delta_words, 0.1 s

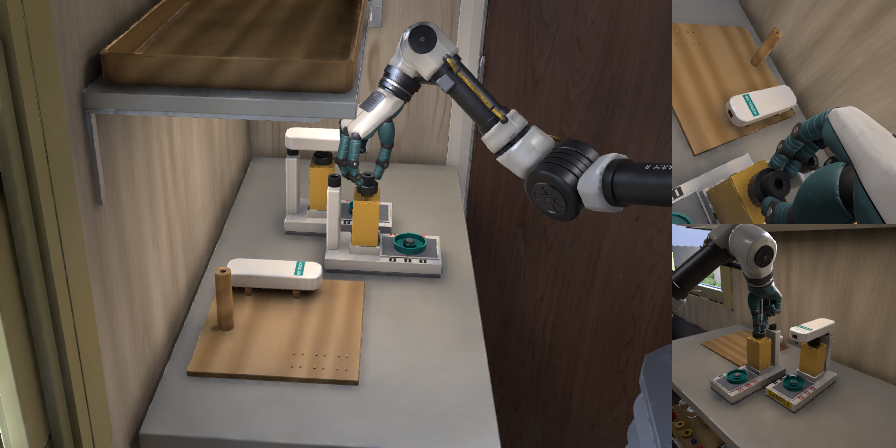R 61 548 1219, 0 100 0, -87 0 -50, 24, tips 15 27 125, 23 66 125, 6 66 125, -10 41 66, -21 39 60. Base. Camera 715, 1 47 88, 100 -2 0

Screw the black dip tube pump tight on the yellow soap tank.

R right 1 cw 21 close 8t500505500i500496500m500495500r500500500l500500500 B500500500
